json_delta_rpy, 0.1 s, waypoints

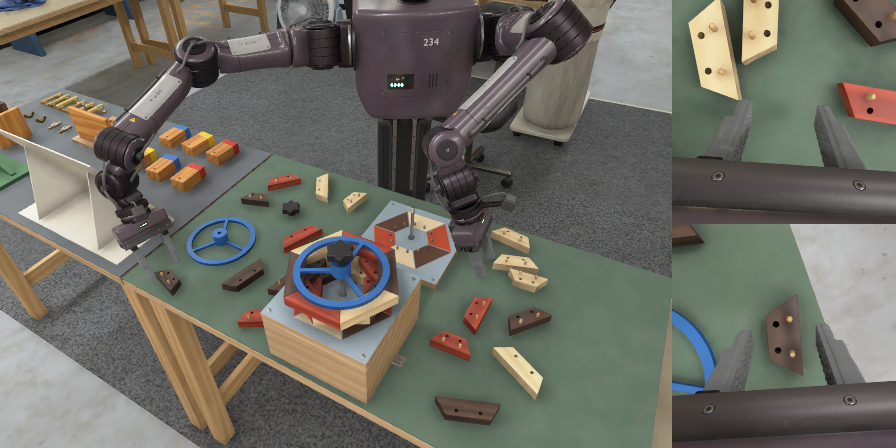R 512 -586 59, 29 28 -91, 70 -72 1, 52. L 519 125 57, 18 36 -91, 89 -45 0, 52. Base. Camera 1264 -133 822, -75 -6 -65, -3 100 -5

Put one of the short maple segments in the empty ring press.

{"right": {"position": {"x": -0.5, "y": 0.1, "z": -0.2}}, "left": {"position": {"x": 3.7, "y": 24.1, "z": 3.4}, "rotation": {"roll": 0.0, "pitch": 0.0, "yaw": 0.1}, "grip": 0.34}, "base": {"forward": 0.2, "left": -0.2, "turn_left": 0.0}}
